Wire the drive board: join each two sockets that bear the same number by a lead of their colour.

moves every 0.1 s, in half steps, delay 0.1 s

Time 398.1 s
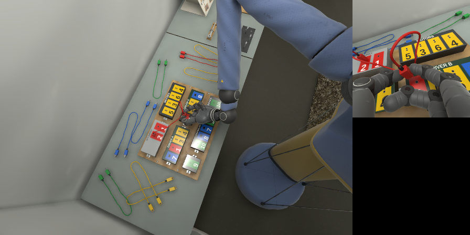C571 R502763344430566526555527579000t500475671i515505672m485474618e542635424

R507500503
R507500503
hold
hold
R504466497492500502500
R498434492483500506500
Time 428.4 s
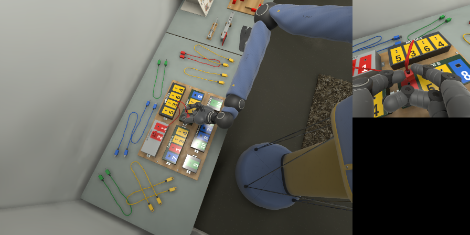C571 R503764347439568540567517573000t500477667i515507673m485474618e596691434

hold
hold
R502506489500498500500e511502494
R503516483500496500500e511506492
R503520483e509510492
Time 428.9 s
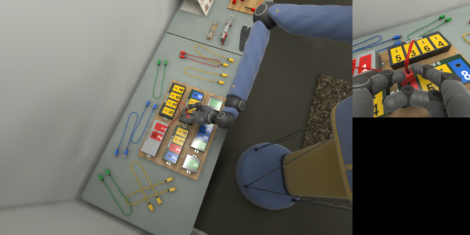C571 R503764346438568540566517573000t500477667i515507673m485474618e595690434

R500518488500498500500e511516496
R499506494
hold
hold
hold
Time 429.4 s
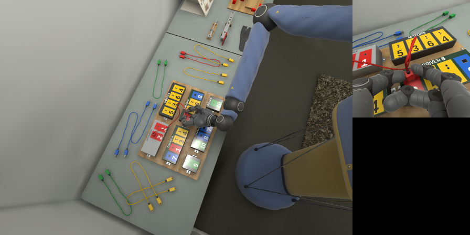C571 R503768344438568539565517574000t500477667i515507673m485474618e595690432

R504500497500498500500
R504502497500496500500
R502502500
R502502500e523516501
R502502498e522520500
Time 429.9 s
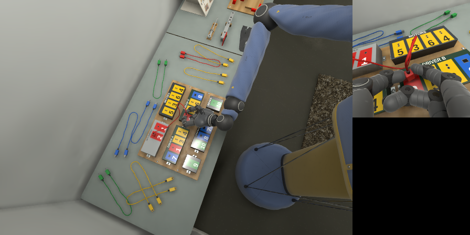C571 R503769344437568538564517575000t500477667i515507673m485474618e595690433

R502502498e516514499
R500500498e512510500
R502502498e512510500
R504502497e512510500
Re512508500
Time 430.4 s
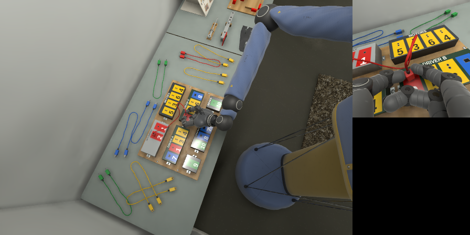C571 R503770344437568538564517575000t500477667i515507673m485474618e597692433

R502500500e510506500
R502500498500500498500e508506500
Re508506500
hold
hold
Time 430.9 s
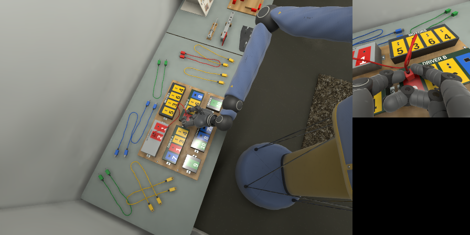C571 R503770344438569538564517575000t500477667i515507673m485474618e598693432

R502500498508500498500e489500494
R504500497516500497500e477498486
R502500498520500496500
R502498498520500496500e478506480
R502498498520502496500
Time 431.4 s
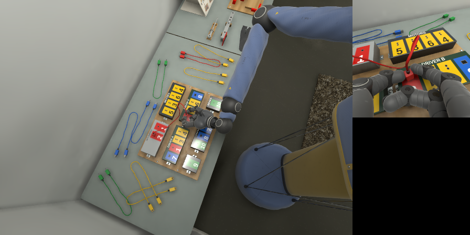C571 R503770344439566543564510576000t500477667i515507673m485474618e593691430

R504498497517502494500
R502496498511500496500
R502498500506500499500
hold
hold
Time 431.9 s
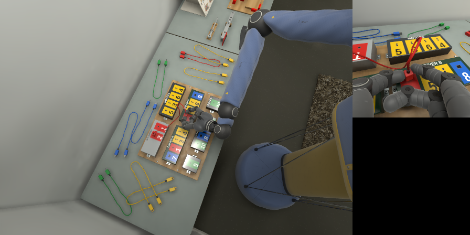C571 R503770344440562551564499577000t500477667i515507673m485474618e589692426

hold
hold
hold
hold
R502496498510500498500
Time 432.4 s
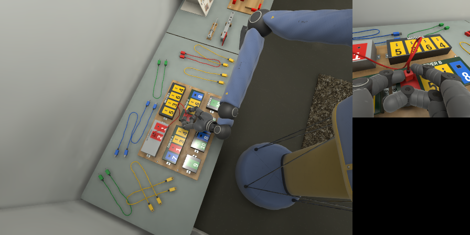C571 R503770344440562551564499576000t500477667i515507673m485474618e588692426

R502496498520500496500
R501496496524500495500
R501498496524500495500
R502496498525500495500
R502496498524502495500t500506499i500492497
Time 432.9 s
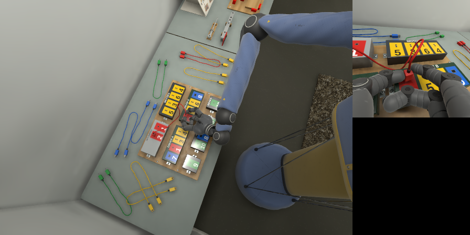C571 R503770344442554561564484575000t500476667i515508673m485474618e583693421

R504496499515502495500t500508497i500492496
Rt500510497
Rt500510497
Rt500509497
Rt500507497i500491496
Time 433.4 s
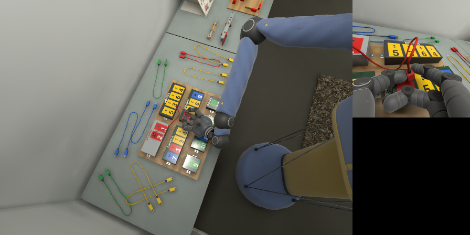C571 R503770345444550566564476573000t500481666i515509674m485474618e581694417

hold
hold
hold
R502498498500500502500
hold
